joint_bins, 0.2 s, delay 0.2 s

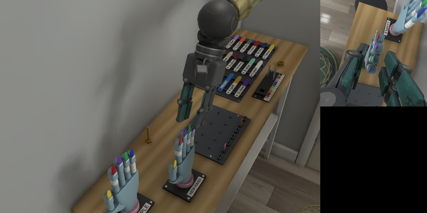R joints 115 5 88 105 -63 -58 -4, 478 351 238, -10 43 -90, 98 22 -1, 31. Torso joints 500. Camera 107 793 791, 55 -50 -67, -70 -72 -3

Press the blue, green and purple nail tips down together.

146 121 120 131 125 131 181 244 129
